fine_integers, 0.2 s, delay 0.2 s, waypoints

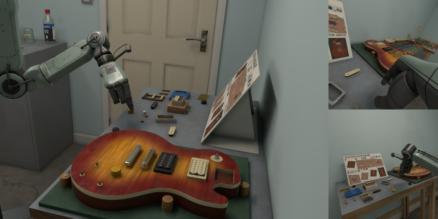R 417 -241 90, 30 -19 -93, -29 -95 11, 19, tips 19 30 148, 20 82 150, 8 53 90, -14 49 79. Base. Camera 8 -1155 498, 48 79 -39, 86 -50 5
41655,-24111,9029,29182,-3993,4960,1877,1931,2955,14844,1992,8232,15018,820,5252,8978,-1362,4866,7949,0,0,0

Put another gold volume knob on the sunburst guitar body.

44075,-14626,7129,29892,-3888,6185,1898,1943,3019,14844,2022,8215,15002,815,5245,8981,-1360,4865,7960,1,0,3
